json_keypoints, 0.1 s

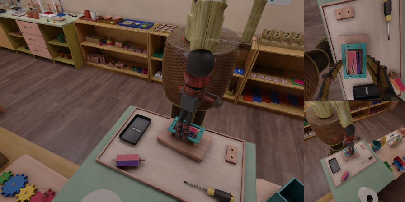R 403 86 804, 0 0 -100, 100 -7 0, 81. Camera 853 170 1312, -67 -36 -65, -47 88 0
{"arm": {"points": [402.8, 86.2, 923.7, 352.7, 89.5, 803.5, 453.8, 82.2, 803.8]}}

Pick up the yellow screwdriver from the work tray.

{"arm": {"points": [402.9, 86.3, 922.8, 346.1, 90.0, 802.6, 460.4, 81.8, 803.0]}}
